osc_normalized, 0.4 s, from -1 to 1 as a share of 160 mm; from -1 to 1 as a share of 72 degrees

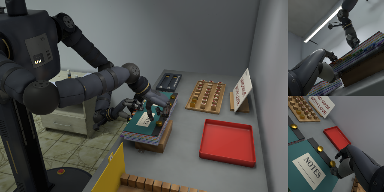R 618 5 909, 0 0 -100, 93 37 0, 21, tips 14 22 125, 15 72 126, 6 43 74, -10 40 66, -21 40 59. L 501 114 848, 99 2 -17, -17 -1 -99, 34, tips 15 -21 124, 24 -71 125, 8 -71 124, -11 -43 55, -22 -42 51. Base. Camera 846 -816 1433, -29 84 -45, 95 32 -2

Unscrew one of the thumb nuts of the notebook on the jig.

[0.007, 0.000, -0.038, 0.002, 0.000, -0.054, 0.59, -0.001, 0.007, 0.000, 0.000, -0.007, 0.000, 0.000, 0.000, 0.000, 0.000, 0.000, 0.000, 0.000, 0.000, 0.000, 0.000, 0.000, 0.000, 0.000, 0.000, 0.000, 0.60, 0.006, -0.006, 0.000, 0.000, 0.000, 0.000, 0.000, 0.000, 0.000, 0.000, 0.000, 0.000, 0.000, 0.000, 0.000, 0.000, 0.000, 0.000]
